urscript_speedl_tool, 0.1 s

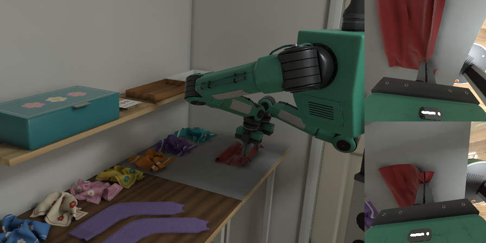R 376 644 1731, -12 99 7, 85 14 -52, 2. L 298 643 1598, -9 99 5, 85 11 -52, 2. Base. Camera 689, 1 30 96, 100 -3 0

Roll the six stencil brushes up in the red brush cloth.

speedl(in_tool([0.001, -0.043, -0.036, 0.00, 0.00, 0.00]), a=5) # right
rq_move(255) # right
speedl(in_tool([-0.002, -0.033, -0.053, 0.12, -0.05, -0.04]), a=5) # left
rq_move(250) # left
set_base([0.000, 0.000, 0.00])
